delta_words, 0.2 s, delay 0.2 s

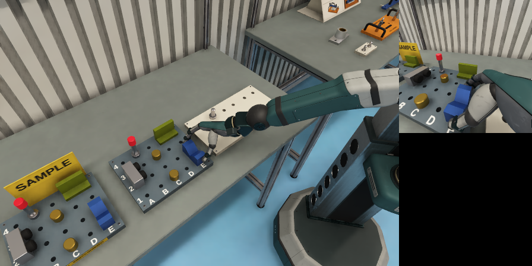R -8 683 508, -50 76 -42, -64 0 77, 78, tips 15 1 124, 23 93 125, 6 94 125. Base. Camera 733, 0 76 65, 100 -1 0

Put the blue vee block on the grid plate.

R right 1 up 22 near 1 tipaway 0 open 17t500491500i500507500m500507500 B500500500
